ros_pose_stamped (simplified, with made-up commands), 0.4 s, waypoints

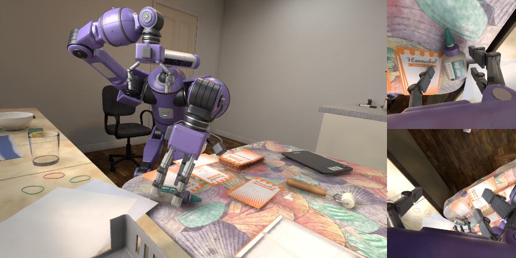R 562 7 246, 0 0 -100, 0 100 0, 128. L 876 153 30, 7 -24 -97, 98 -18 12, 90. Camera 1379 203 307, -97 -2 -23, -4 100 8
right_pose: {position: {x: 0.5620, y: 0.0068, z: 0.2461}, orientation: {x: 0.000, y: 1.000, z: 0.000, w: 0.000}}
right_gripper: {position: 0.1279}
left_pose: {position: {x: 0.8761, y: 0.1526, z: 0.0302}, orientation: {x: 0.768, y: 0.628, z: -0.048, w: 0.119}}
left_gripper: {position: 0.0900}

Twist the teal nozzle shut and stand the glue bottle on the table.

right_pose: {position: {x: 0.5621, y: 0.0068, z: 0.2460}, orientation: {x: 0.000, y: 1.000, z: 0.000, w: 0.000}}
right_gripper: {position: 0.0879}
left_pose: {position: {x: 0.8762, y: 0.1526, z: 0.0292}, orientation: {x: 0.768, y: 0.628, z: -0.048, w: 0.118}}
left_gripper: {position: 0.0520}
